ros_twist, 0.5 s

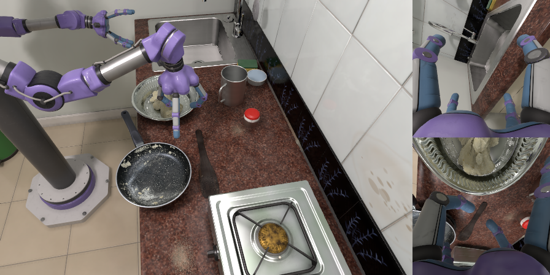R 731 -386 941, 12 -4 -99, 90 -42 13, 42, tips 0 -32 163, 146 0 158, 0 30 163, -146 0 158. L 617 284 905, 96 -21 -20, -27 -91 -32, 195, tips 0 110 179, 110 0 179, 0 -110 179, -110 0 179. Camera 581 -1064 1634, 20 59 -78, 95 -31 2

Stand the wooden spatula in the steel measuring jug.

right_twist: {linear: {x: 0.048, y: -0.192, z: -0.046}, angular: {x: -0.04, y: 0.08, z: 0.05}}
right_gripper: {position: 0.040}
right_thumb: {thumb_x: 0.000, thumb_y: 0.004, thumb_z: 0.000}
right_index: {index_x: 0.000, index_y: -0.002, index_z: -0.001}
right_middle: {middle_x: 0.000, middle_y: 0.000, middle_z: 0.001}
right_ring: {ring_x: 0.000, ring_y: 0.000, ring_z: 0.000}
left_twist: {linear: {x: 0.000, y: 0.000, z: 0.000}, angular: {x: 0.00, y: 0.00, z: 0.00}}
left_gripper: {position: 0.195}
left_thumb: {thumb_x: 0.000, thumb_y: 0.000, thumb_z: 0.000}
left_index: {index_x: 0.000, index_y: 0.000, index_z: 0.000}
left_middle: {middle_x: 0.000, middle_y: 0.000, middle_z: 0.000}
left_ring: {ring_x: 0.000, ring_y: 0.000, ring_z: 0.000}
